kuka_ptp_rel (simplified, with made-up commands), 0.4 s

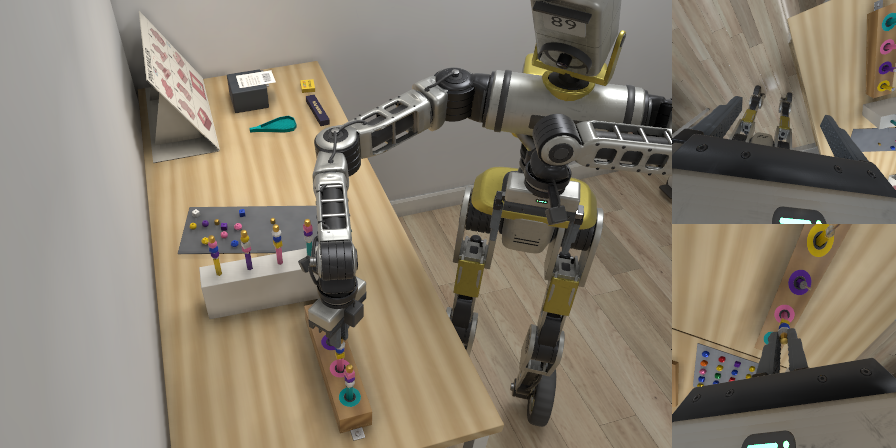R joints 85 43 -84 63 85 -90 -50, 558 -333 154, 0 0 -100, -94 35 0, 12. L joints 115 7 -90 83 -66 96 -103, 402 -32 339, 0 0 -100, 0 -100 0, 110. Torso joints 479. Base. Camera 1224 -125 1113, -69 -21 -69, -28 96 -2

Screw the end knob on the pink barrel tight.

R: PTP_REL {A1 -0.93, A2 -0.13, A3 1.19, A4 -0.04, A5 -0.93, A6 -0.39, A7 48.42}
R: GRIP(7.7)
L: PTP_REL {A1 -0.21, A2 0.07, A3 -0.15, A4 0.32, A5 -0.18, A6 -0.28, A7 0.14}
SET_torso({t1 2.6})
